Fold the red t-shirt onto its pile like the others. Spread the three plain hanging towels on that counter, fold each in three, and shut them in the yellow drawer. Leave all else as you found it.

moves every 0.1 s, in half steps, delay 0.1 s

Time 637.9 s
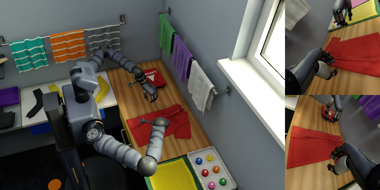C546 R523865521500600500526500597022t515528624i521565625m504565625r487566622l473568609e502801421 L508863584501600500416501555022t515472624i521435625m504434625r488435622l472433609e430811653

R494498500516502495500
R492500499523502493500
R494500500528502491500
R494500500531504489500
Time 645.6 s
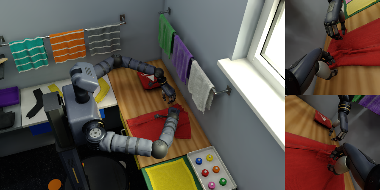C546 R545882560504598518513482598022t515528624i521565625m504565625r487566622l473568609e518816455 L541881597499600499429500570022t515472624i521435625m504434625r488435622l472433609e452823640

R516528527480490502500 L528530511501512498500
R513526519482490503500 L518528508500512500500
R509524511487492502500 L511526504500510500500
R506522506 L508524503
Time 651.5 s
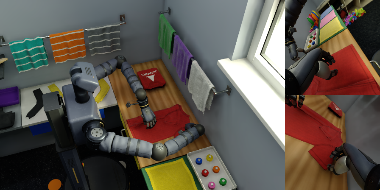C546 R571887527500600500486500599022t515528624i521565625m504566625r487566622l473568609e517824456 L502881542500600501452499588023t515472624i521434625m504434626r488435622l472433609e458821635

R503502499 L475516449500506500500
R502504501 L479518451498506499500
R502506501 L480516453498506499500
R500506500500498500500 L481516456500506500500
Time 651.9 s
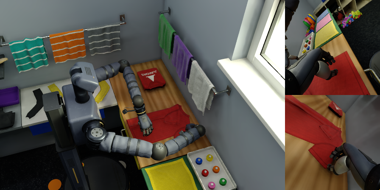C546 R572888526500600500486500599022t515528624i521565625m504566625r487566622l473568609e517825457 L497885530500600500456500590023t515472624i521434625m504434626r488435622l472433609e463825629

R500504500 L484516459500506500500
R500504500 L485516461500504500500
R501504498 L487516464500504500500e518508472
R501504498 L491514472
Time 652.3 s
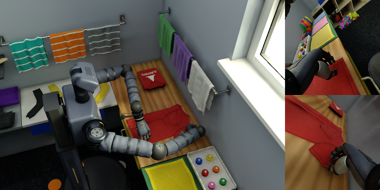C546 R572890526500600500485500599022t515528624i521565625m504566625r487566622l473568609e517826458 L493889521500600500459499591023t515472624i521434625m504434626r488435622l472433609e468829622

L495506484
hold
R499500502
hold
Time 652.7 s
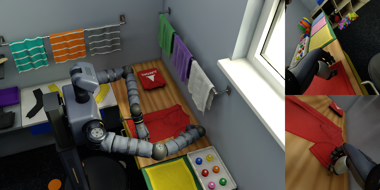C546 R572890526500600500485500599022t515528624i521565625m504566625r487566622l473568609e517826458 L493890518500600501460499592023t515472624i521434625m504434626r488435622l472433609e470830618

L500500500
R500504500 L498504499500502500500
R497508501 L496508499
R496512501 L497512497500502500500
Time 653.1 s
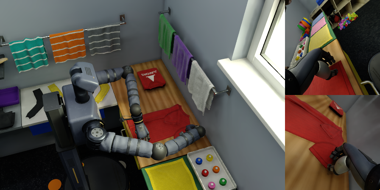C546 R572891526500600500485500599022t515528624i521565625m504566625r487566622l473568609e517826458 L492891518500600501461499592023t515472624i521434625m504434626r488435622l472433609e470830618

R496514501 L495514496498504499500
R496516501 L494516498
R496514501 L494516498500502500500
R496512501498502499500 L496512499500504500500
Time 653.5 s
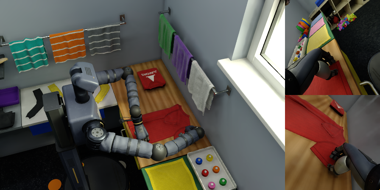C546 R571894526500600500485500599022t515528624i521565625m504566625r487566622l473568609e517828458 L491894517500600500462500593023t515472624i521434625m504434626r488435622l472433609e469832618

R497510501 L496508499
L498506499
Ri500501500
hold
L500502500
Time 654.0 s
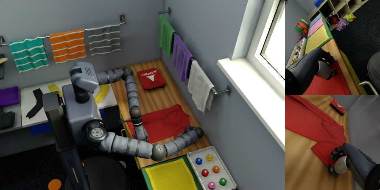C546 R571895527500600499486501599022t515528624i521565625m504565625r487566622l473568609e517829458 L491895517500600500464500593023t515472624i521434625m504434626r488435622l472433609e469833618

Rt500503500i500497500m500496500r500495500l500496500 Lt500496500i500503500m500505499r500504500l500505500
R500504500t500504500i500496500m500495500r500494500 Lt500495500i500504500m500506499r500505500l500506500
R500506500i500496500m500495500r500494499l500496500 Li500504500r500505500l500506500
Rt500504500i500496500m500495500r500494499l500496500 L500504500t501495500i500504500m500504500r500505500l500506500
R501508498i500496500m500495500r500494500l500496500 Lt501495500i500504500m500504500r500505500l500506500
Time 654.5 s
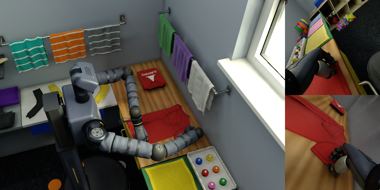C546 R571895527500600499486501599014t515531624i521561625m504560625r487559622l473564609e517829458 L491895517500600500464500593014t514468624i521438625m504440625r488440622l472439610e469833618

Rt500504500i500495500m500495500l500496500 Li500504500m500504500r500505500l500506500
R501510498t500504500i500495500m500495500r500495500l500496500 Lt500495500i500505500m500504500r500505500l501506500
Rt500504500i500495500m500495500r500494500l500496500 Lt500495500i500505500m500504500r500505500l501506500
Rt500505500i500495500m500495500r500494500l500496500 Lt500494500i500505500m500504500r500505500l500505500
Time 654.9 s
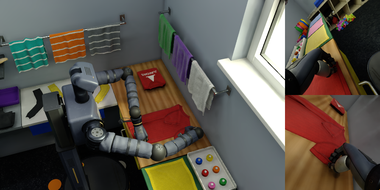C546 R571895527500600500486500599005t515535624i521555625m504554625r487553622l472558609e517829458 L490895517500600500464500593005t515464625i521444626m504445625r488446622l472447610e469833618

Rt500505500i500495500m500495500r500495500l500496500 Lt500494500i500506500m500505500r500505500
Rt500506500i500495499m500495500l500496500 Lt501493499i500506499m500505500r500504500
Rt500504500m500498500l500495500 Lt501497499i500507498m500505500
Rt502518493i499490496m501495497l500495500 Lt501488496i499507497m500503498
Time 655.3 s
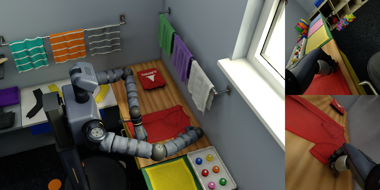C546 R571895527500600500486501599000t515537626i521551626m504549626r487547622l472553609e517829458 L490895517500600500464500593000t515462626i521447626m504449626r487452622l472451610e469833618

Rt504533485i498482492m501491495 Lt503472489i498515494m501506496
Rt506543476i497476488m501488493 Lt505459479i497522490m501510494
Lt506457475i497524488m501511493
R498510499 Li497525488
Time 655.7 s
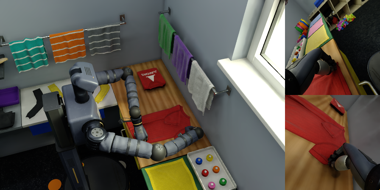C546 R571895527500600499486501599000t516539625i522551626m505548625r487547622l472549609e517829458 L491895517500600500464500593000t515460625i522448626m504449626r488453622l472451610e469833618

L502504501
Lt505458476
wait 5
L502506501
hold
hold
L502504501
hold
hold
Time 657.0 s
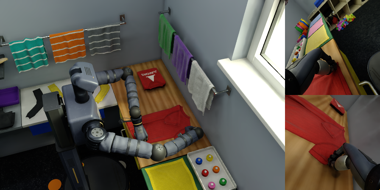C546 R571895527500600500486501599000t516540625i522551626m506549626r487547622l472549609e517829458 L491895517500600500464500593000t516460625i522448626m506449625r488453622l472451610e469833618

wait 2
R497502501500498500500 L501500503496500499500
R497492503 L501496504492500497500
R497482508 L498490506491500497500
R497472509502498501500 L496486507489500496500m499512494
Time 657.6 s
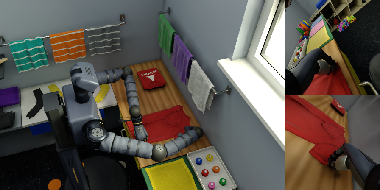C546 R571894527500600499485501599000t516540625i522551626m506549626r487547622l472549609e517828457 L491895517502600496464504593000t516460625i522448626m506449625r488453622l472451610e468834619

R497468509 L497484508487498494500
R497470509500498500500 L498484506487498494500
R497476509 L499488504489500496500
R497480508 L499492504492500497500
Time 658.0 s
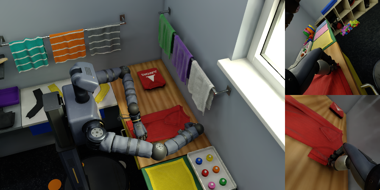C546 R570888529500600500484500599000t516540625i522551626m506549626r487547622l472549609e517826457 L490891518506599487464514592000t515458625i522448626m504450625r488453622l472451610e464836624

R499488504 L499494502496500499500m501512493
Lt506462477
L500500500
Lt507465479m502514493
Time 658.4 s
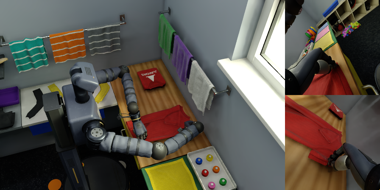C546 R570886530500600500484500599000t516540625i522551626m506549626r487547622l472549609e517824457 L490890519507599484464517592000t513452623i522451625m503448626r488453622l472451610e462836626

hold
hold
R500500500
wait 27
R497494508 L499498502496500499500
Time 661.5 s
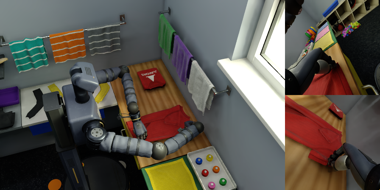C546 R570886530500600500484500599000t517540625i522551626m506549626r487547622l472549609e517824458 L490890519506599484464517592000t513451623i522451625m503447627r488453622l472451610e462836626

R496486513502504501500 L498496506492500497500
R494482519502506501500 L497494508491500497500
R491482522500508500500 L496494507491500497500
R489484526500508500500e503482503 L496494507489500496500
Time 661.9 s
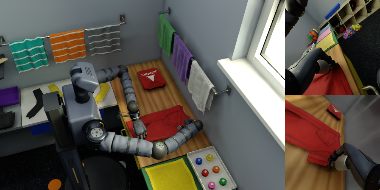C546 R569883533500600501487499599000t517540625i522551626m506549626r487547622l472549609e517824457 L490889520508597479464523591000t513451623i522451625m503447627r488453622l472451610e460837629

R489486528500508500500 L497494509487500496500
R486490535496506501500 L496496511487500494500
R484492541490504499500 L494496511487500494500
R485494546488502498500 L494496511485500495500
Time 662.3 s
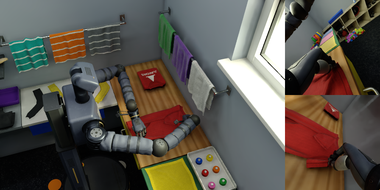C546 R566880540500600498492502600000t517540625i522551626m506549626r487547622l472549609e518820459 L489888521512595470466533588000t513451623i522451625m503447627r488453622l472451610e455839633

R484494547487502500500 L496498511483500494500
R481496551487502500500 L496502513483500494500
R480498552488500498500 L496502513485500495500
R482502555486496497500e497488566 L496502513485500495500
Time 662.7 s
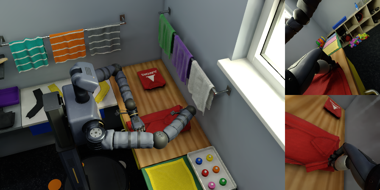C546 R562879551500599488494512599000t517540625i522552626m506549626r487547622l472549609e519817470 L489887523516589458467545583000t513451623i522451625m503447627r488453622l472451610e448841637

R481508557485494499500e493490578 L495502515487500496500
R478514558485494499500 L493504515489500496500
R482518555484492497500 L494506513489500494500
R484520549484492497500 L496508511489500494500
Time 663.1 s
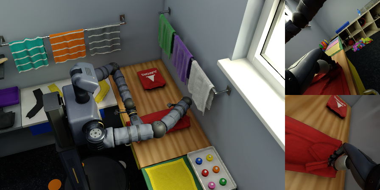C546 R558882563502597477489523597000t517540625i522552626m506549626r487547622l472549609e517816486 L488888526519584450469554578000t513451623i522451625m503447627r488453622l472451610e444842641

R485520544486492497500 L496510511489500496500
R486520535490492499500 L496508511489500496500
R488520530492492497500 L496510513491500497500
R492520525494492498500 L494510511492500497500
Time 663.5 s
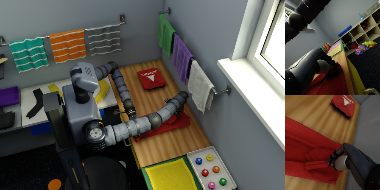C546 R555886572505595468484532593000t517540625i522552626m506549626r487547622l472549609e512819503 L487890529522579443471562573000t513450623i522451625m503447627r488453622l472451610e441841643

R493520521494492498500 L495508509492500497500
R495518515494492498500 L495508509492500497500
R492516510496494499500e446522573 L497508508494500498500
R494508506e457512553 L499506504
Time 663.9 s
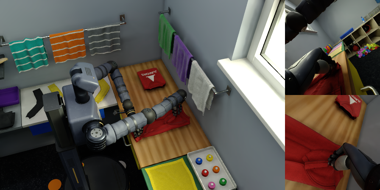C546 R554890576508593465479536591000t517540625i522552626m506549626r487547622l472549609e504824516 L486892531524575438472566570000t513450623i522451625m503447627r488453622l472451610e440840644

R494506500498500499500e484506516
Re499504504
hold
hold
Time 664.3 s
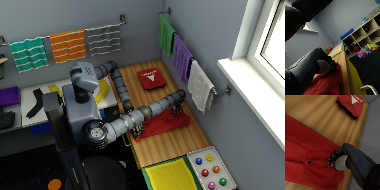C546 R553891576508593464478537590000t517540625i522552626m506549626r487547622l472549609e498825523 L486892531524575438472567569000t513450623i522451625m503447627r488453622l472451610e440840644

hold
R501500498
hold
hold
